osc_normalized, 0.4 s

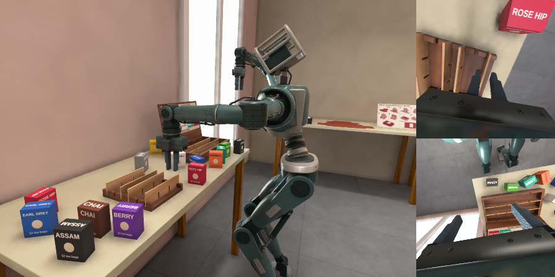R 298 -187 400, 0 0 -100, 0 100 0, 110. L 376 513 102, -1 0 -100, -100 5 1, 21. Base. Camera -45 1246 405, 34 -91 -22, -93 -36 2

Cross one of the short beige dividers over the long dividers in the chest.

[0.000, 0.000, 0.000, 0.000, 0.000, 0.000, -1.00, -0.006, 0.037, -0.052, 0.002, -0.010, -0.062, 0.62, 0.000, 0.000, 0.000]
